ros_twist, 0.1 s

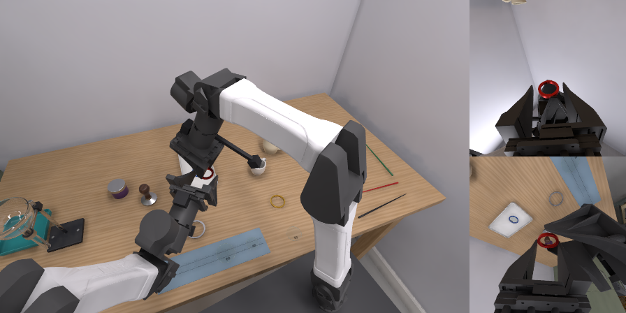R 412 -135 281, 27 28 -92, -61 79 6, 39. L 403 -131 265, 70 -68 22, 69 72 2, 57. Camera 26 -35 747, 62 -30 -73, -43 -90 0

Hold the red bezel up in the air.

right_twist: {linear: {x: 0.000, y: 0.000, z: 0.000}, angular: {x: 0.00, y: 0.00, z: 0.00}}
right_gripper: {position: 0.038}
left_twist: {linear: {x: 0.000, y: 0.000, z: 0.012}, angular: {x: -0.04, y: -0.03, z: 0.00}}
left_gripper: {position: 0.054}
